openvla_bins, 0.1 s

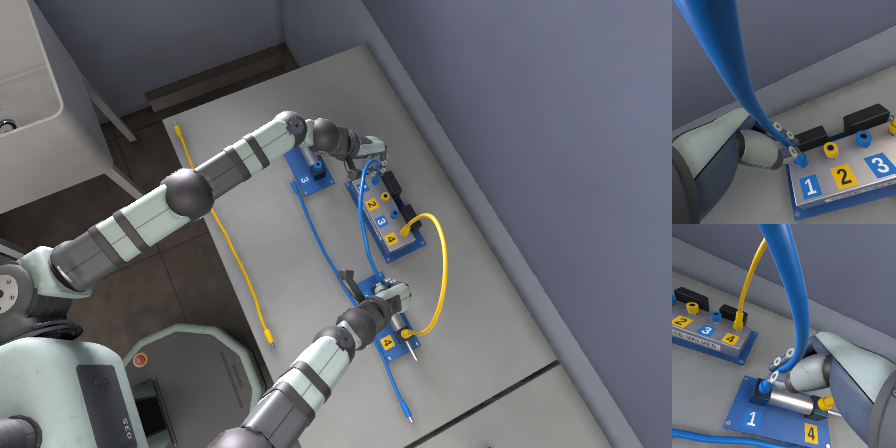R 106 129 913, -12 -11 99, 98 -17 10, 1, tips 14 30 106, 20 41 105, 5 45 107, -8 35 52. L 96 -122 1003, 24 57 78, -77 61 -21, 0, tips 14 -33 104, 20 -43 106, 7 -48 107, -8 -35 50. Base. Camera 1009, 5 -31 -95

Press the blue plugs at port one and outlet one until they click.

128 128 128 128 128 128 0 128 128 128 128 128 128 128 128 128 128 128 128 128 127 125 128 128 128 0 128 127 127 128 128 127 127 129 127 128 128 128 128 128 128
